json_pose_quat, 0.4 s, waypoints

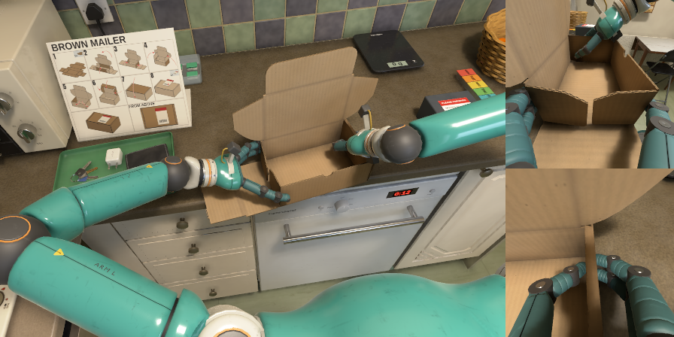R 531 -102 976, 71 9 -70, 14 -99 1, 6, tips 0 -11 144, 12 12 146, -12 12 145. L 459 100 994, 15 -93 -35, -99 -16 -1, 126, tips 0 80 142, 12 -78 143, -12 -78 144. Base. Camera -15 184 1617, 62 -5 -79, -14 -99 -5
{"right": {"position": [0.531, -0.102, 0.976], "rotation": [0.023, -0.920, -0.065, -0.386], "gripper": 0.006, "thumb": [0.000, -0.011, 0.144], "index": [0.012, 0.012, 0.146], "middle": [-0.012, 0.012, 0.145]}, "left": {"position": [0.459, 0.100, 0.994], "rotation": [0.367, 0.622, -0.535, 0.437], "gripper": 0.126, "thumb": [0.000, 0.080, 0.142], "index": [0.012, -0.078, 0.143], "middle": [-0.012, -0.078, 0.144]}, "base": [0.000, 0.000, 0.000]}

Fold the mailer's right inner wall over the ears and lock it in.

{"right": {"position": [0.532, -0.102, 0.970], "rotation": [0.033, -0.908, -0.070, -0.412], "gripper": 0.000, "thumb": [0.000, -0.009, 0.144], "index": [0.012, 0.004, 0.143], "middle": [-0.012, 0.007, 0.144]}, "left": {"position": [0.461, 0.099, 0.993], "rotation": [0.365, 0.624, -0.534, 0.438], "thumb": [0.000, 0.078, 0.143], "index": [0.012, -0.082, 0.141], "middle": [-0.012, -0.075, 0.145]}}
